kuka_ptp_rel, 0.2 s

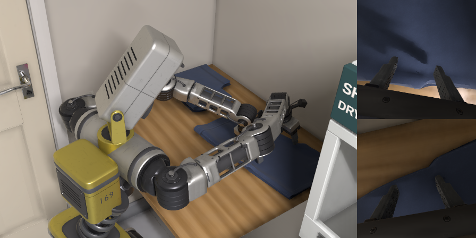R joints 96 13 -114 41 -83 61 39, 692 -179 866, 40 -6 -92, -16 -99 0, 66. L joints 102 -19 -114 51 -80 68 61, 518 -150 864, 30 -4 -95, -15 -99 -1, 66. Torso joints 321. Base. Camera -517 -805 1900, 57 57 -60, 71 -70 1

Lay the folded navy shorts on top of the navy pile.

R: PTP_REL {A1 -0.93, A2 -0.14, A3 -0.17, A4 -0.24, A5 -0.32, A6 -0.85, A7 0.19}
L: PTP_REL {A1 -0.80, A2 0.00, A3 -0.64, A4 0.36, A5 -0.65, A6 -1.02, A7 0.69}
